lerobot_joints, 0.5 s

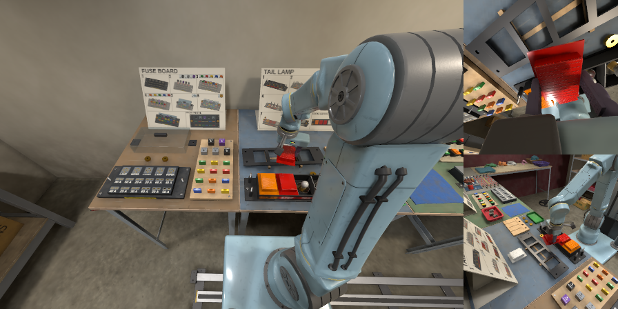R joints -21 11 -24 121 -9 57 -8, 439 5 118, 0 1 -100, -24 -97 -1, 53. Torso joints 430. Base. Camera 18 186 575, 66 1 -76, 2 -100 0
{"j1.pos": -21.1, "j2.pos": 11.0, "j3.pos": -23.5, "j4.pos": 120.9, "j5.pos": -8.6, "j6.pos": 57.3, "j7.pos": -7.8, "grip.pos": 74, "t1.pos": 430.3, "forward.pos": 0.0, "left.pos": 0.0, "turn_left.pos": 0.0}

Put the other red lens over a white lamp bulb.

{"j1.pos": -15.8, "j2.pos": -0.8, "j3.pos": -26.2, "j4.pos": 135.6, "j5.pos": -13.9, "j6.pos": 53.0, "j7.pos": -23.3, "grip.pos": 60, "t1.pos": 430.3, "forward.pos": 0.0, "left.pos": -0.2, "turn_left.pos": 0.0}
